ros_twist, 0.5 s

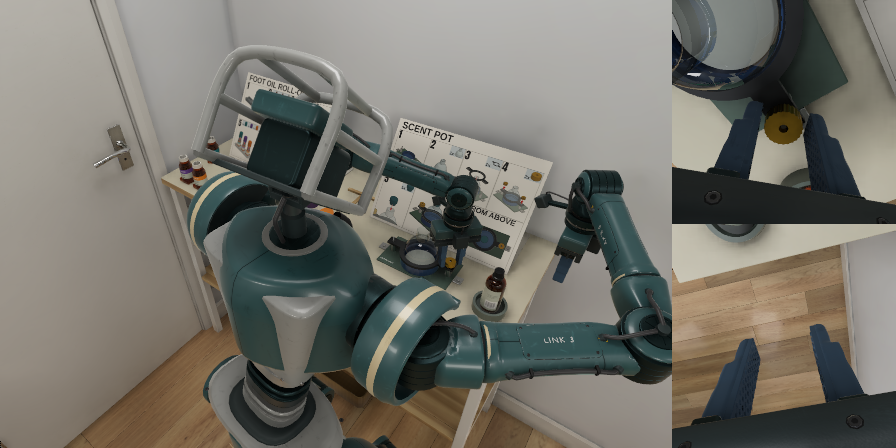R 497 -290 173, 0 0 -100, 99 13 0, 40. L 473 -51 56, 0 -2 -100, 79 -62 1, 33. Base. Camera -297 -415 855, 54 54 -64, 69 -72 -2

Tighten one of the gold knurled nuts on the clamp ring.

right_twist: {linear: {x: 0.000, y: 0.000, z: 0.000}, angular: {x: 0.00, y: 0.00, z: 0.00}}
right_gripper: {position: 0.040}
left_twist: {linear: {x: 0.001, y: 0.001, z: 0.000}, angular: {x: 0.02, y: 0.04, z: 2.20}}
left_gripper: {position: 0.033}
cmd_vel: {linear: {x: 0.000, y: 0.000}, angular: {z: 0.000}}
